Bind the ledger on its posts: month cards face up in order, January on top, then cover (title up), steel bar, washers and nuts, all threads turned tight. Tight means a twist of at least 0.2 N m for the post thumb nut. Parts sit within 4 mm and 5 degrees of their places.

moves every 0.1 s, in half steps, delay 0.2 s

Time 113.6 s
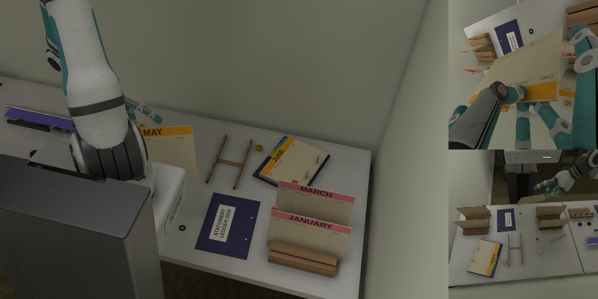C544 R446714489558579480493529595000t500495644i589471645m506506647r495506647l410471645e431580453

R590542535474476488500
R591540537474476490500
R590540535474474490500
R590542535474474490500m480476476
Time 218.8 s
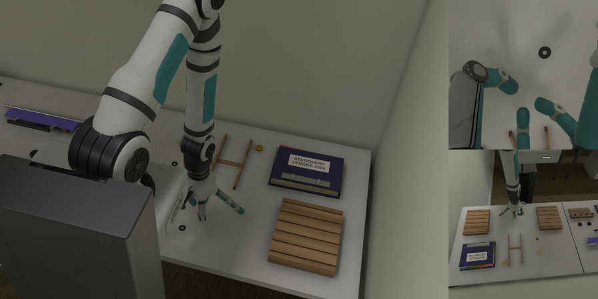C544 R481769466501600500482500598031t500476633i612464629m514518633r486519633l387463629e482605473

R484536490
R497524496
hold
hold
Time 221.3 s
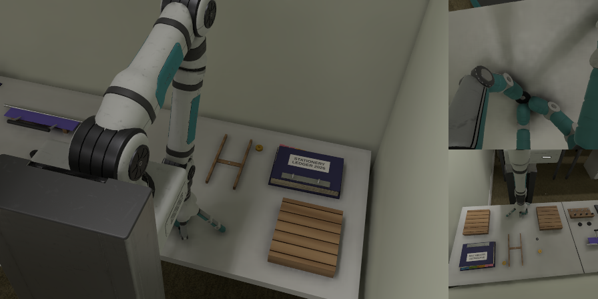C544 R473784463500600500478500597014t500486633i612464629m508512633r491512633l387463629e482622483

Ri494501505l506502505
Ri494502505l506502505
R502498498i494502504l506502505
R502492498i494502505l506502505
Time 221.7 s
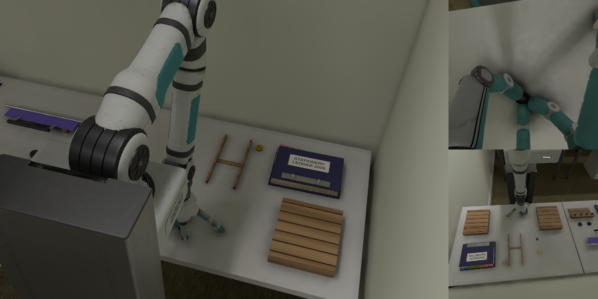C544 R473784463500600500478500597014t500485632i609465632m509512632r491512632l391464632e482622483

R502478498
R500462498i496501503l506502505
R508452501i494502504l506502504
R526446508500502500500i494502504
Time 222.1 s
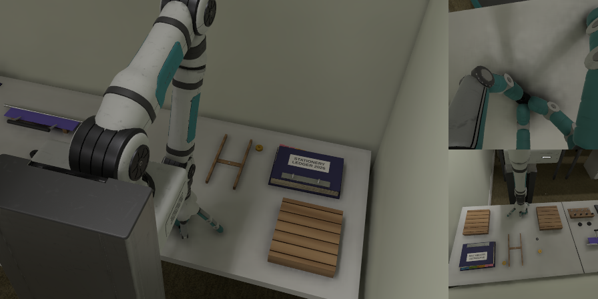C544 R473781463500600500478500597014t500485632i603466637m508512632r491512632l396466636e481617481

R551456516500508500500
R579476526500512500500i495502503l503501502
R594488532500512500500i495502503l504501502
R596492534500512500500
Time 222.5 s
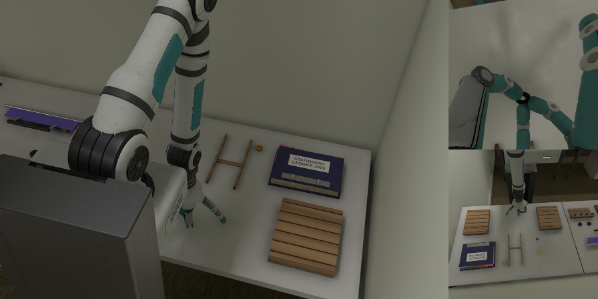C544 R481771466500600500481500598014t500485632i598468640m509512632r491512632l401468640e487607472

R594492534500512500500
R594490534500512500500l502501501
R594490534500514500500
R594492534502514500500
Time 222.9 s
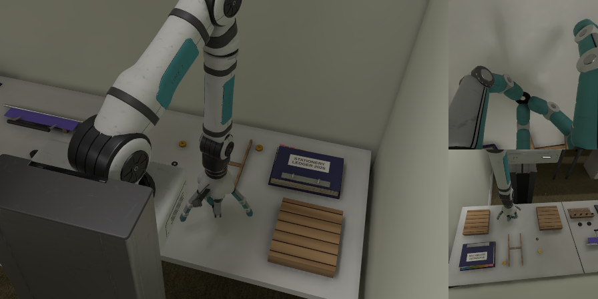C544 R502770473500600500490500600014t500485632i593470643m508512632r491512632l405469642e497606464

R594492532502512500500
R594490534500512500500
R594492534500514498500
R592492533500512498500
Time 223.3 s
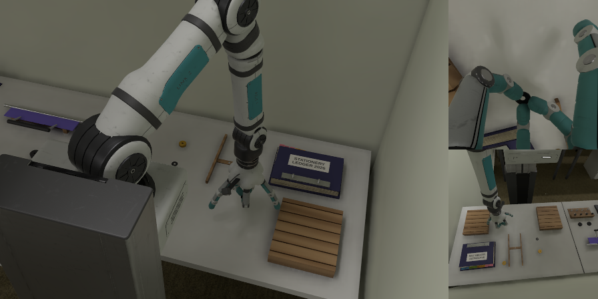C544 R523768481499600500500500600014t500485632i593470643m508512632r491512632l406470643e504608460

R592490533500512498500
R594490534500512500500
R594492534500514500500
R594492532500514498500
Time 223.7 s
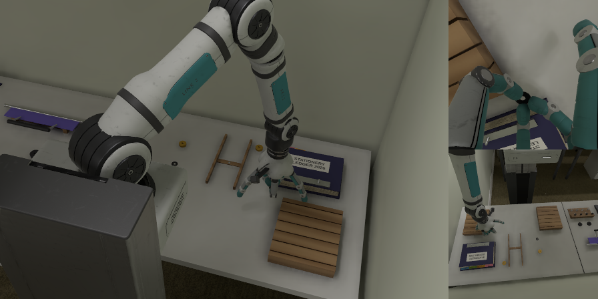C544 R544766489499600500510500599014t500485632i593470643m508512632r491512632l406470643e510614458

R592492534502512498500
R592490534502512500500
R579500528500510500500
R558514520500508498500
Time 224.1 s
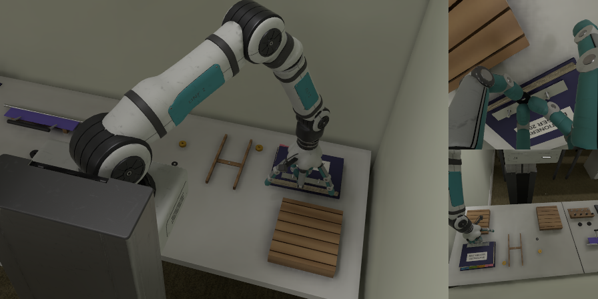C544 R565765497499600500520500598014t500485632i593470643m508512632r491512632l406470643e516624457

R532520511
R511516504502502498500
R500508500
hold
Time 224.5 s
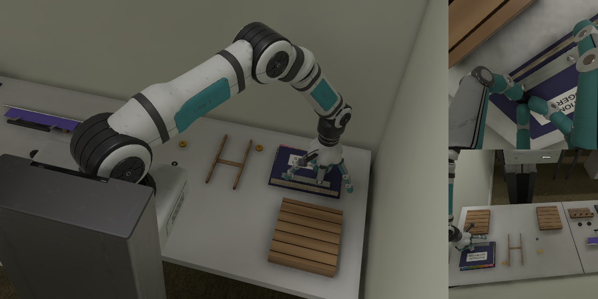C544 R577768501499600500525501597014t500485632i593470643m508512632r491512632l406470643e519633458

hold
R496506501
R496512501
R496512499
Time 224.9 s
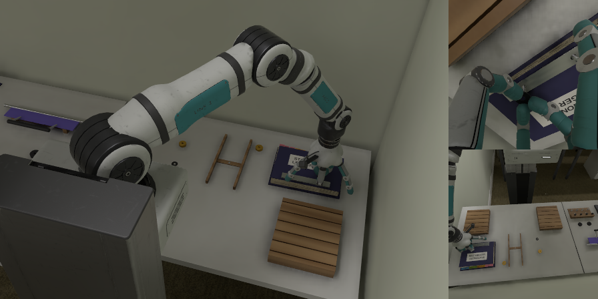C544 R577769501500600500525500597014t500485632i593470643m508512632r491512632l406470643e519634458

R498510498
R498508498
R498504498
Rm498500499r502498498
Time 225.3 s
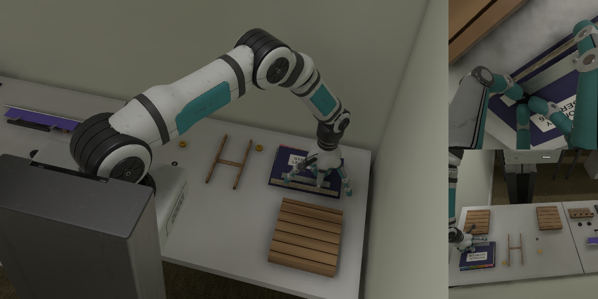C544 R576772501500600500525500597014t500485632i593470643m508512632r491512632l406470643e519636458

hold
hold
R498502498
R498508498
R500508498
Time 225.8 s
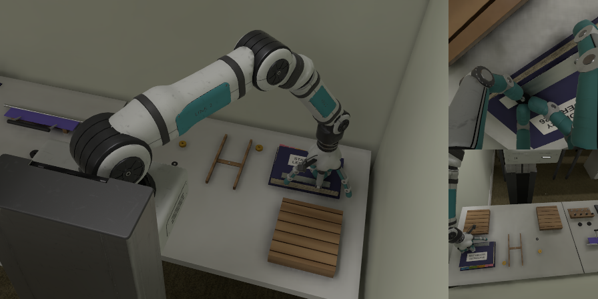C544 R576773501500600500525500597014t500486632i593470643m508512632r491513632l406470643e519637458

R500504500m499500500r502499499
R498502500t500501500r501499500
Rt500499500m500501500r499500500
R498498498m501501500r499501500
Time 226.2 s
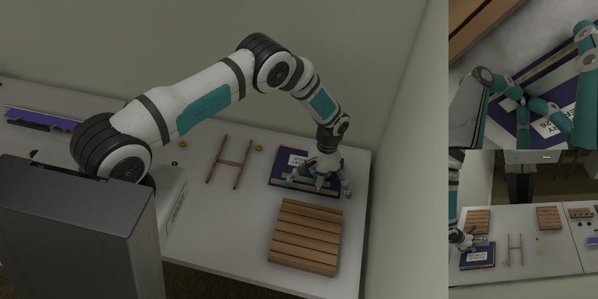C544 R576775501500600500525500597014t500486632i593470643m508512632r491513632l406470643e520638458

Rt500498500
Rt500498500m501501500r499502500
Rt500496500m502503500r498503500
Rt500494500i506498496m503505500r497504500l494498496
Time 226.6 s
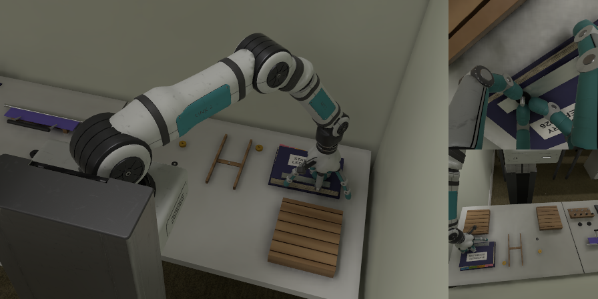C544 R576775501500600500525500597016t500484632i593470643m509513632r490513632l406470643e520638458

Ri512496493m503504500l488496492
Ri515495490m503503501l485495490
R498496498t500499501i513496491r499501501l487496491
R498488498i508497493l492497493
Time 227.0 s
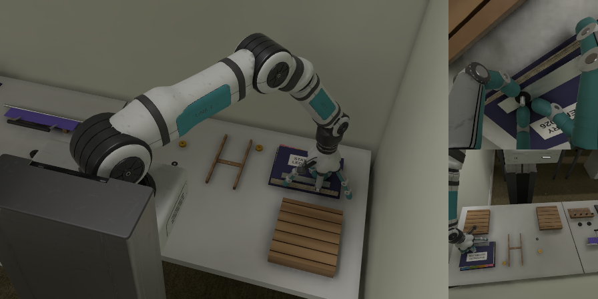C544 R576775501500600500525500597026t500479632i602467638m512517632r488517632l399467638e520638458

R498478498t500498500m501501500r499502500l496499496
R492462501500498500500i503499497m501501500
R476454504500494500500t500499500r499501500l496499496
R445466512500484500500l496499496
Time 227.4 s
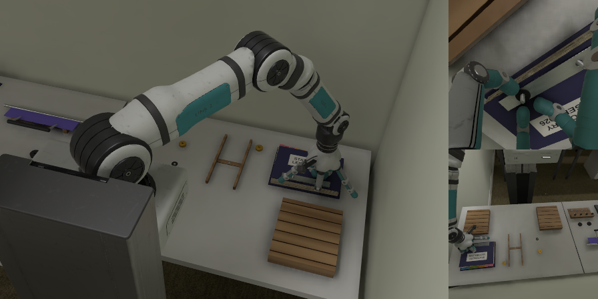C544 R576772501500600500525500597029t500477632i611464631m513518632r487518632l391465633e519634458

R414486519500474500500
R400498521500470500500
R400500521500470500500
R400502521500472502500
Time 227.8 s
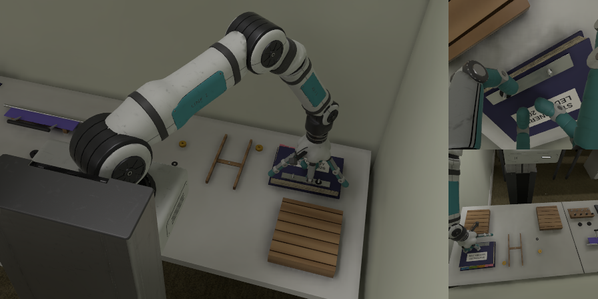C544 R562766504500600500511500599031t500477633i612464629m514519633r486519632l391465633e512624462

R400502521500472502500
R400500521500470500500
R400500521500470500500
R400502521500470500500
